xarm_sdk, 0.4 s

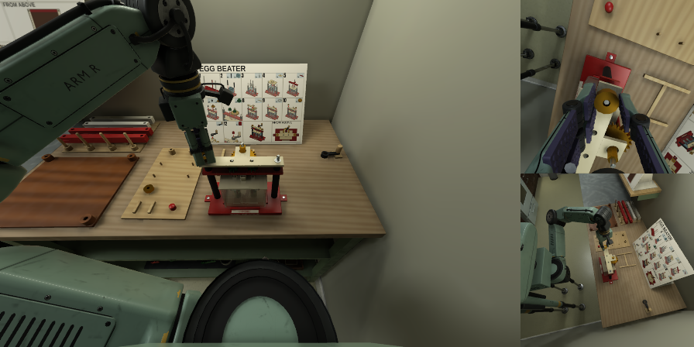R 550 135 198, 0 0 -100, 95 31 0, 28. Base. Head 0 48. Camera 235 0 474, 67 0 -74, 0 -100 0
arm.set_servo_cartesian([550.1, 135.2, 198.2, -179.9, -0.1, 108.3])
arm.set_gripper_position(197)
base.move(0.0, 0.0, 0.0)
head.move(0.0, 48.1)

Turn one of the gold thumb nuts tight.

arm.set_servo_cartesian([550.2, 135.3, 198.2, -179.9, -0.1, 56.5])
arm.set_gripper_position(108)
base.move(-0.1, 0.0, 0.0)
